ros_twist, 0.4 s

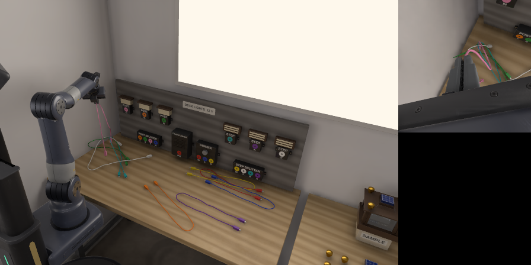R 505 220 377, 50 42 -76, 65 -76 0, 2. Base. Camera -563 -925 1037, 78 38 -49, 46 -89 4

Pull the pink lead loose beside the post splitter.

twist: {linear: {x: 0.000, y: 0.000, z: 0.000}, angular: {x: 0.00, y: 0.00, z: 0.00}}
gripper: {position: 0.000}
cmd_vel: {linear: {x: 0.000, y: 0.000}, angular: {z: 0.000}}
